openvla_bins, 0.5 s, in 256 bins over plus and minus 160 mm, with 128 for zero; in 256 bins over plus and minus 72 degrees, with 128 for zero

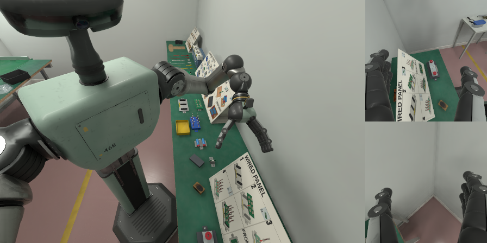R 185 514 -61, 72 69 -2, -56 56 -61, 126, tips 0 -75 145, 23 74 147, 0 74 147, -23 74 147. L 194 79 496, -8 95 -29, -99 -4 16, 126, tips 0 76 145, 23 -74 147, 0 -74 147, -23 -74 147. Base. Camera 879, 3 -72 -70

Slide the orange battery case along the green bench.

127 127 128 128 128 128 255 128 128 128 128 128 128 128 128 128 128 128 128 127 127 128 128 128 128 255 128 128 128 128 128 128 128 128 128 128 128 128 132 131 126
